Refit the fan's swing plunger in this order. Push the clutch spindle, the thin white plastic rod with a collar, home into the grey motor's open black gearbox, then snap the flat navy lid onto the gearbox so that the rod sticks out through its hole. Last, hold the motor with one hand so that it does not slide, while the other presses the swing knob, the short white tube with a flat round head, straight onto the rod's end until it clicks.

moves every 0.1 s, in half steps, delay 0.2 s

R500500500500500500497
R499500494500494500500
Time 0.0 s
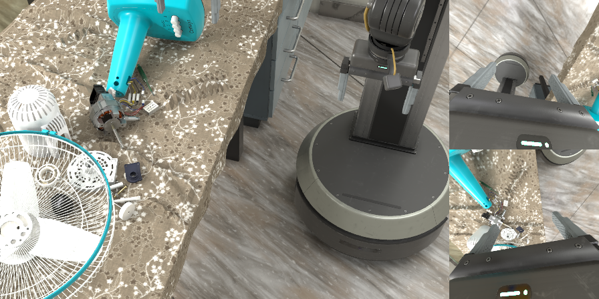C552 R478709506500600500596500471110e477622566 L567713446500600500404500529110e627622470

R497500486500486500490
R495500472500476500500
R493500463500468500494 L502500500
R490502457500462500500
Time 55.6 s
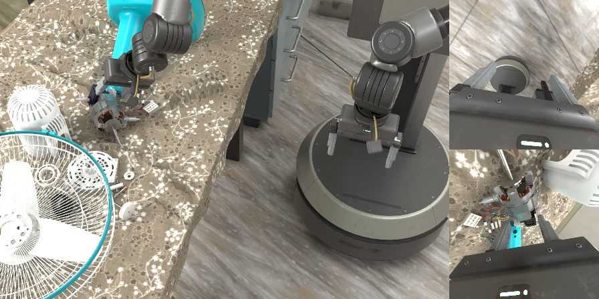C552 R428766503446582521416452475054e480671534 L568756446500600500404500529110e627665470

R508488457471528499491
R508488455469528497500
R508488455470526497495
R508486457471526499500
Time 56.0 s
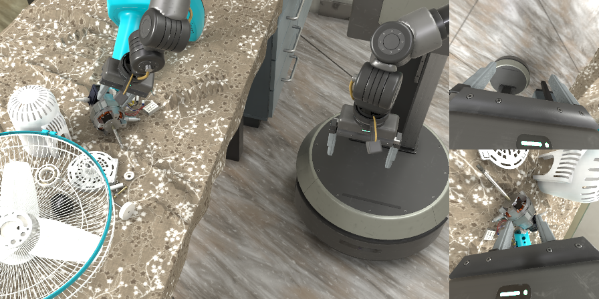C552 R429763494451586514413450502047e480671534 L568756446500600500404500529110e627665470

R508488455471526499495
R508492455469528499500
R507500453469528497496
R507508451470526497500
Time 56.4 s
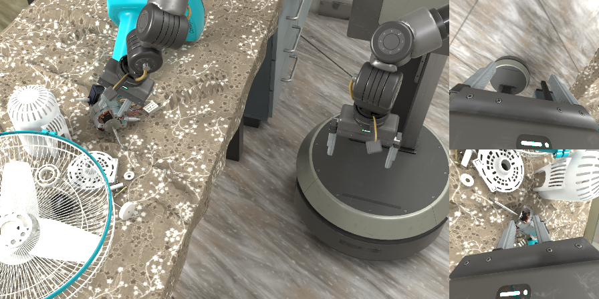C552 R431761486454588505415454526037e480672534 L568756446500600500404500529110e627665470

R506516449471526499496
R510526446469528499500
R512534446469528497496
R509538444470526497500
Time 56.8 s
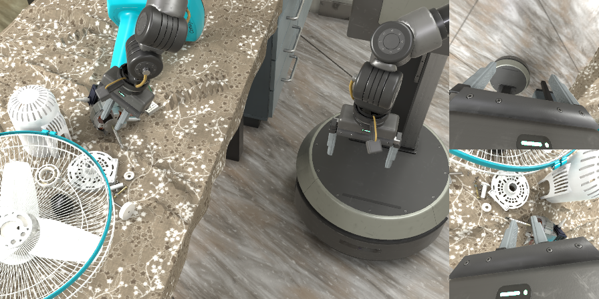C552 R432763474455589494423465554029e478676532 L568756446500600500404500529110e627665470

R507540445471526499496e491540481
R509540444469526499500
R510540446469528499496
R508538447471526499500
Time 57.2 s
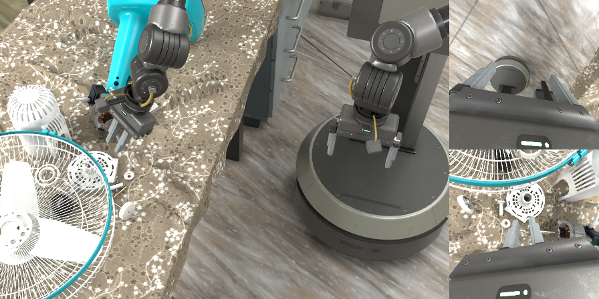C552 R434771463454587484436480574021e477684527 L568756446500600500404500529110e627665470

R509534451473522498500
R506524464479516499500
R503514479487512499500
R503506493
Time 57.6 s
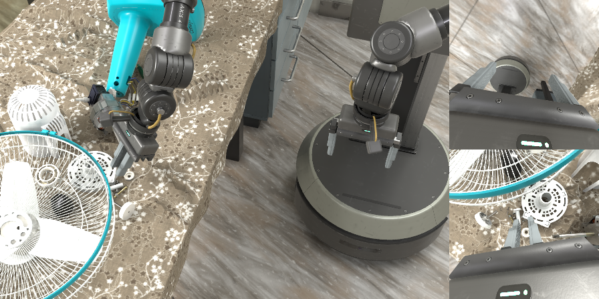C552 R436779452451584475450497586017e477690522 L568756445500600500404500529110e627665470

R502502500498500500503
hold
R500498500
R502498500500500500496
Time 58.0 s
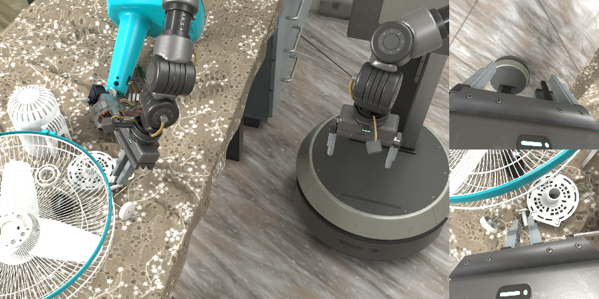C552 R436780450451583474453500588020e477691522 L568756446500600500404500529110e627665470

hold
hold
R500500500
hold
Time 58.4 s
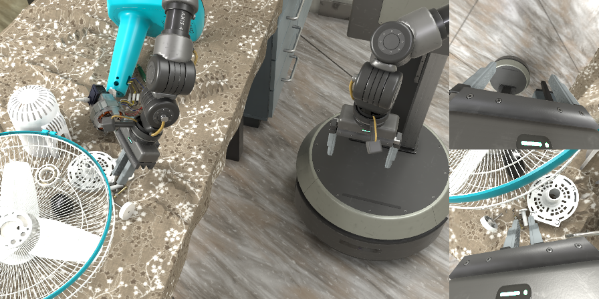C552 R436780450451583474453500588016e477691522 L568756446500600500404500529110e627665470

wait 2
R498502499
R496508499500500500503
R495512497499500502500
R493514496499498502500
R493514496499498502495e504504491
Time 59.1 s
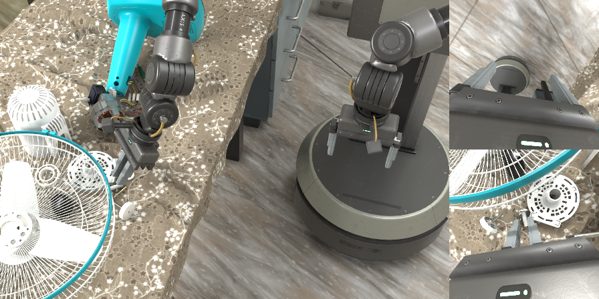C552 R435781450451583474453500588016e477692521 L568756446500600500404500529110e627665470

R495512497e507498488
hold
R500500500500500500506
hold
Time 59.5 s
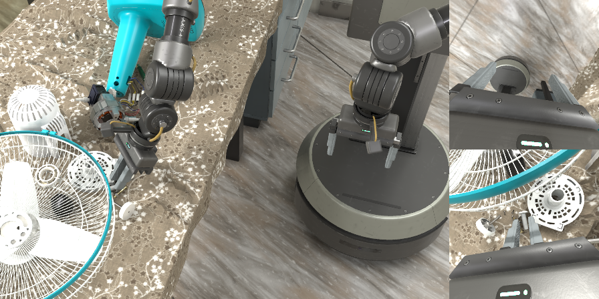C552 R434784449450582472452500588014e478693519 L568756446500600500404500529110e627665470

hold
hold
hold
hold
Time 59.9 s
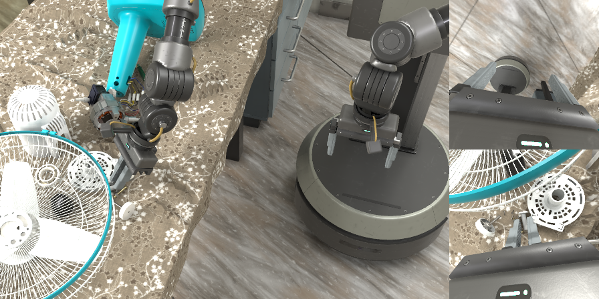C552 R434784449450582472452500588014e478693519 L568756446500600500404500529110e627665470

hold
R500502498
R498504499
R497506497e507498488
R495508497e511494485
R498508499e511494485
R498510499e508498490
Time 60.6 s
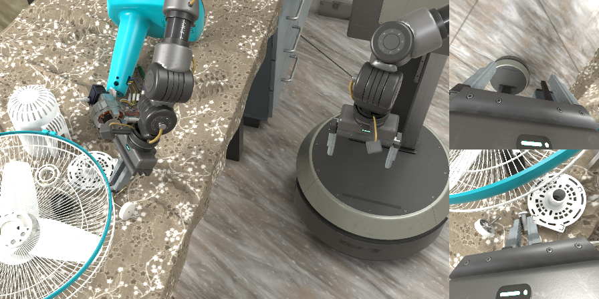C552 R434785449450582472452500588014e480692517 L568756446500600500404500529110e627665470

hold
hold
hold
hold
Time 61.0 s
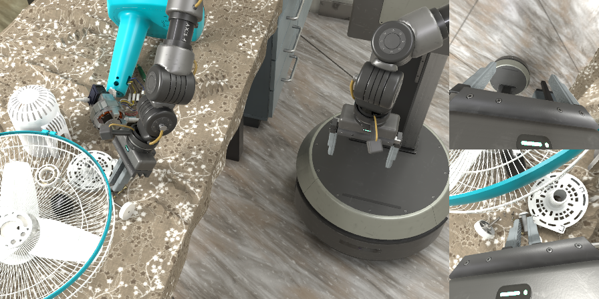C552 R433785449449582472452500588014e481691516 L568756446500600500404500529110e627665470

hold
hold
hold
hold
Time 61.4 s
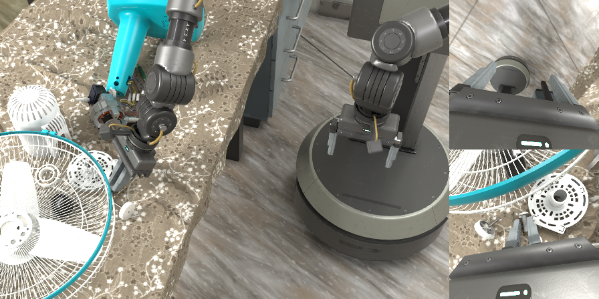C552 R433785449449582472452500588014e481691516 L568756446500600500404500529110e627665470

hold
hold
hold
hold
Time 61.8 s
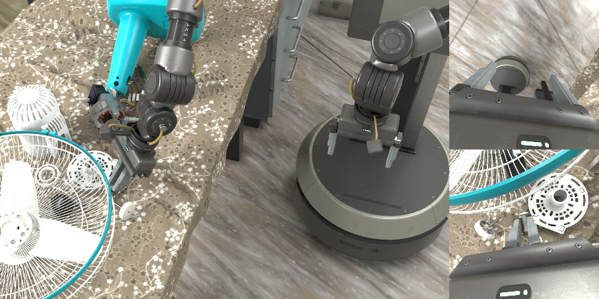C552 R433785449449582472452500588014e481691516 L568756446500600500404500529110e627665470

hold
hold
hold
hold
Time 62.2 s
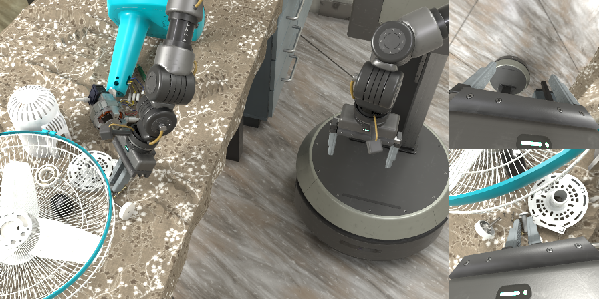C552 R433785449449582472452500588014e481691516 L568756446500600500404500529110e627665470

hold
hold
hold
hold
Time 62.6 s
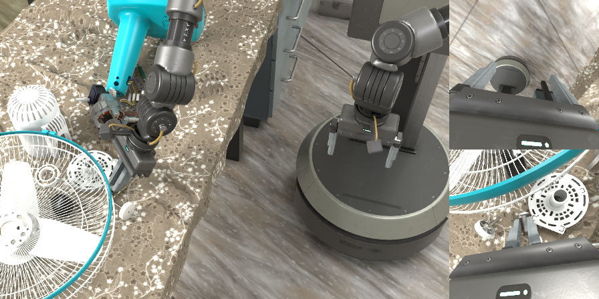C552 R433785449449582472452500588014e481691516 L568756446500600500404500529110e627665470

hold
hold
hold
R498504500
R499502502
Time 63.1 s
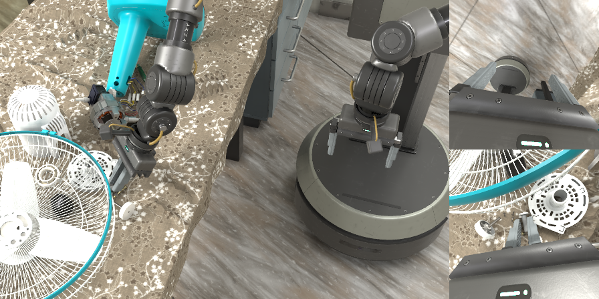C552 R433785449449582472452500588014e481691516 L568756446500600500404500529110e627665470

R498500500
R496498499
R493498497
R493498497
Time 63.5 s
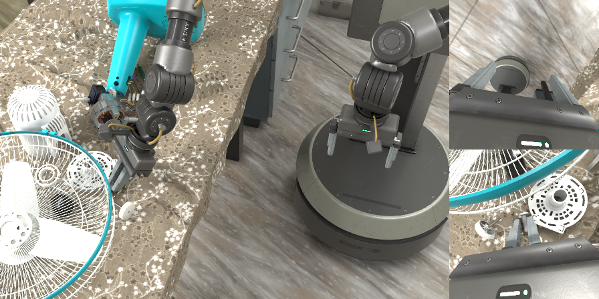C552 R433785449450582473452500588014e481691516 L568756446500600500404500529110e627665470

hold
hold
R502502501
R505504503
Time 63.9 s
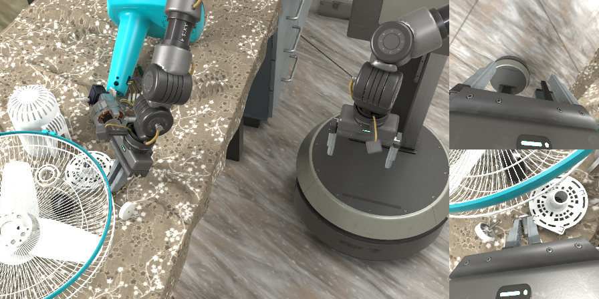C552 R432784448450582472452500588014e481691516 L568756446500600500404500529110e627665470

hold
R502504501
R500504500
hold
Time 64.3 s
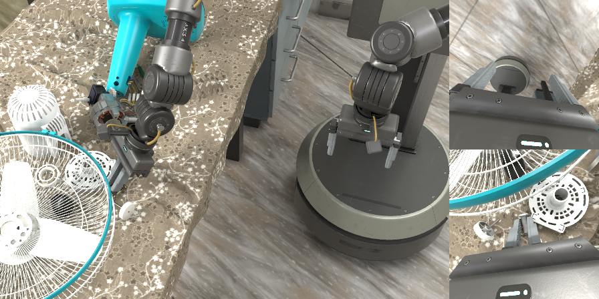C552 R432785449450582472452500588014e481692516 L568756446500600500404500529110e627665470

hold
hold
hold
R500502500500500500486
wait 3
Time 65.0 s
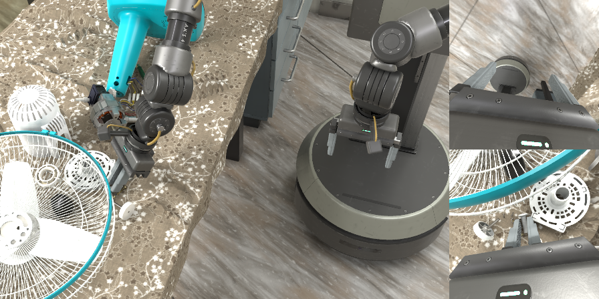C552 R432785449450582472452500588014e480692516 L568756446500600500404500529110e627665470

hold
hold
hold
hold
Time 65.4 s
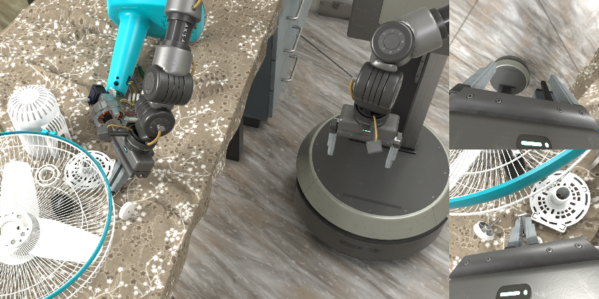C552 R432785448450582472452500588008e480692516 L568756446500600500404500529110e627665470

R500498500
R500492502
R505486503
R512484505502500500500
R528488512
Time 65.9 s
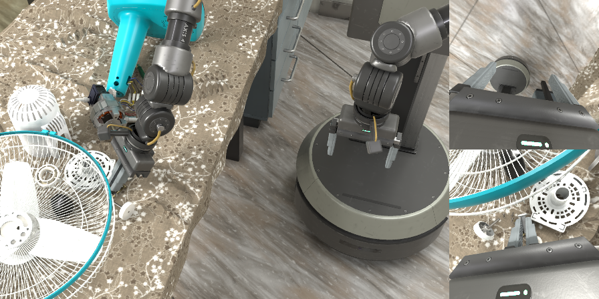C552 R432785449450582472452500588008e480691517 L567756445500600500404500529110e627665470

R543496518
R547498526
R546498528
R543500535500500500500
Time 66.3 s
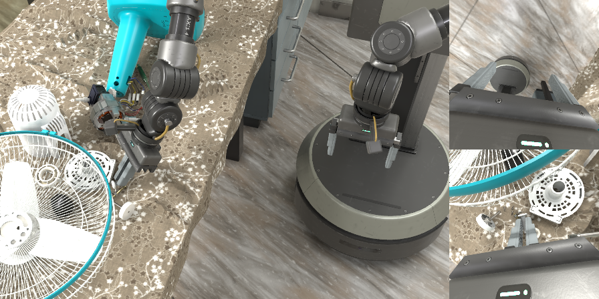C552 R439783452450582473452500588008e480687519 L568756446500600500404500529110e627665470

R540500540
R534500547
R531500552
R528502557
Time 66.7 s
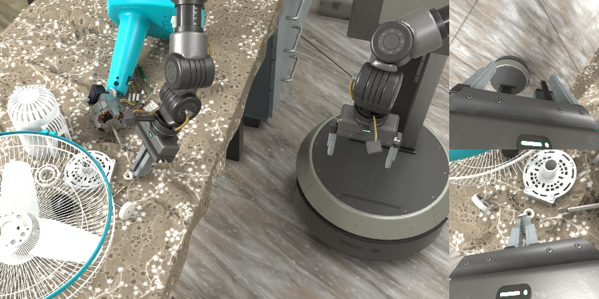C552 R447783459450582473452500588008e479683524 L568756446500600500404500529110e627665470

R526502556
R518506543
R510510526
R505514511
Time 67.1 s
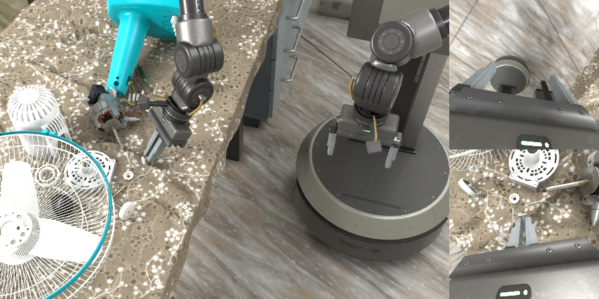C552 R453783470450582472452500588008e476682531 L568756446500600500404500529110e627665470

R502514501
hold
R500502500
hold
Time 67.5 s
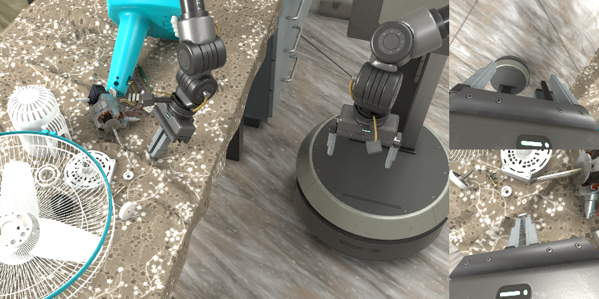C552 R454786472450582473452499588008e476683531 L568756446500600500404500529110e627665470

hold
R500500500500500500514
R500500500500500500512
hold
hold
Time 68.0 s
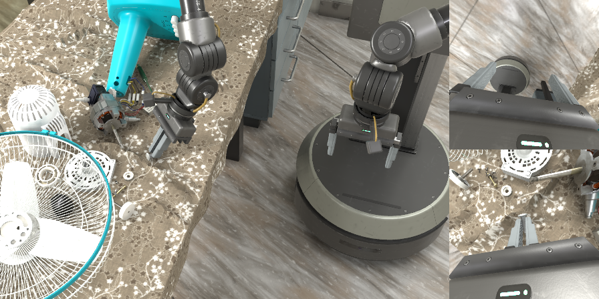C552 R454786472450582473452500588013e476683531 L568756446500600500404500529110e627665470

R500500500
hold
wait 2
R502498500506500490500
R502496500512500481500
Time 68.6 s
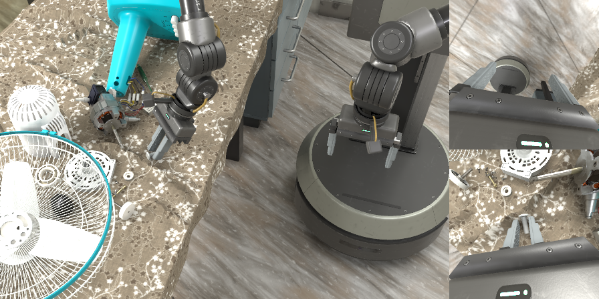C552 R454786472450582473452500588020e476683531 L568756446500600500404500529110e627665470

R500496500514500474500
R500496502515500470500
R502494501515500470500
R502494501514500474500
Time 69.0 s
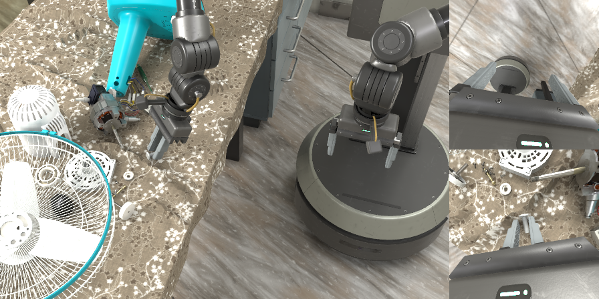C552 R454785473462590480452499588020e475682533 L568756446500600500404500529110e627665470

R502496500509500486500
hold
hold
hold
